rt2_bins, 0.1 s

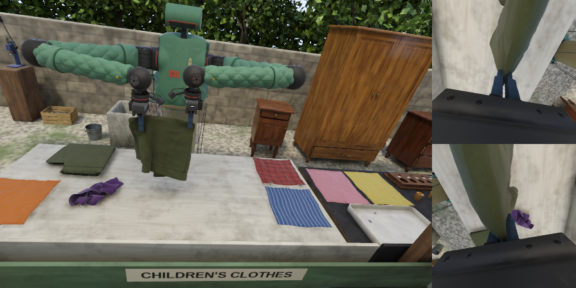R 689 -130 1129, 0 -1 -100, 100 0 0, 10. L 688 75 1158, 0 -1 -100, -100 -1 0, 6. Base. Camera 1570 66 1565, -86 13 -48, 8 99 12

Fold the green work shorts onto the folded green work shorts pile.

0 128 127 128 128 128 128 240 128 127 128 128 128 128 238 127 119 128
